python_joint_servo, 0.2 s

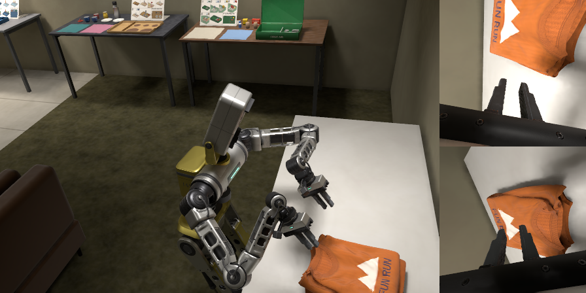R joints 55 28 -37 124 34 -115 141, 481 -154 1040, 65 -1 -76, -76 1 -65, 23. L joints 92 29 -81 117 56 -95 -7, 481 66 1039, 65 -1 -76, -76 0 -65, 23. Torso joints 391. Base. Camera 690 -1084 2133, -41 71 -57, 89 45 -9
right.servo_j([0.955, 0.493, -0.642, 2.171, 0.596, -2.007, 2.458])
right.gripper.move(0.023)
left.servo_j([1.604, 0.514, -1.416, 2.047, 0.973, -1.651, -0.114])
left.gripper.move(0.023)
torso.move(0.391)
base.move(0.000, 0.000, 0.000)

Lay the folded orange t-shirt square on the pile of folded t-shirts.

right.servo_j([0.953, 0.516, -0.610, 2.194, 0.636, -2.010, 2.456])
right.gripper.move(0.063)
left.servo_j([1.614, 0.527, -1.404, 2.067, 0.990, -1.664, -0.113])
left.gripper.move(0.063)
